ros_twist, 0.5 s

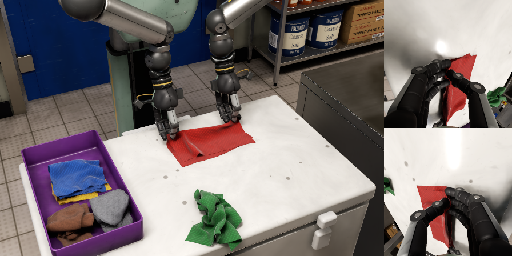R 422 -89 887, 38 -1 -92, -92 0 -38, 0, tips 0 -6 143, 23 4 145, 0 11 147, -23 4 145. L 428 121 888, 39 1 -92, 92 -2 39, 0, tips 0 6 143, 23 -3 145, 0 -11 147, -23 -2 144. Base. Camera 1491 -527 1780, -72 34 -60, 43 90 0

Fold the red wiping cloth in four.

right_twist: {linear: {x: -0.012, y: 0.000, z: -0.007}, angular: {x: 0.00, y: -0.03, z: 0.00}}
right_gripper: {position: 0.000}
right_thumb: {thumb_x: 0.000, thumb_y: 0.000, thumb_z: 0.000}
right_index: {index_x: 0.000, index_y: 0.000, index_z: 0.000}
right_middle: {middle_x: 0.000, middle_y: 0.000, middle_z: 0.000}
right_ring: {ring_x: 0.000, ring_y: 0.000, ring_z: 0.000}
left_twist: {linear: {x: -0.013, y: 0.000, z: -0.007}, angular: {x: 0.00, y: -0.03, z: 0.00}}
left_gripper: {position: 0.000}
left_thumb: {thumb_x: 0.000, thumb_y: 0.000, thumb_z: 0.000}
left_index: {index_x: 0.000, index_y: 0.000, index_z: 0.000}
left_middle: {middle_x: 0.000, middle_y: 0.000, middle_z: 0.000}
left_ring: {ring_x: 0.000, ring_y: 0.000, ring_z: 0.000}
cmd_vel: {linear: {x: 0.000, y: 0.000}, angular: {z: 0.000}}
